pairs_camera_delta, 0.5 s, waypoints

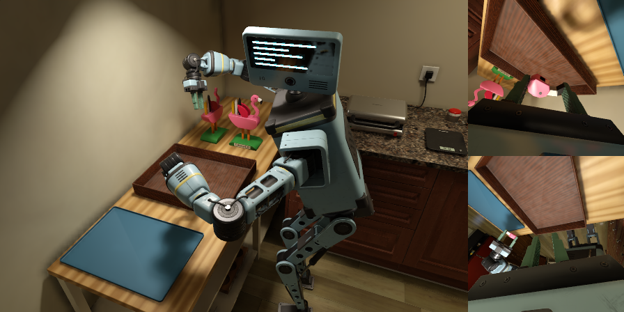R -165 -232 1534, 15 99 7, 61 -15 78, 25. L -199 94 1322, 5 30 95, -96 26 -3, 63. Base. Camera 1010, -3 -83 -56

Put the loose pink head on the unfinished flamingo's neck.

R: position x=-13 y=+94 z=-88 rotation rx=-10.8 ry=-24.2 rz=-4.1 | L: position x=+22 y=-97 z=+69 rotation rx=+9.0 ry=-0.8 rz=-3.6 grip=-9 | base forward=+0 left=+0 turn_left=+0.0
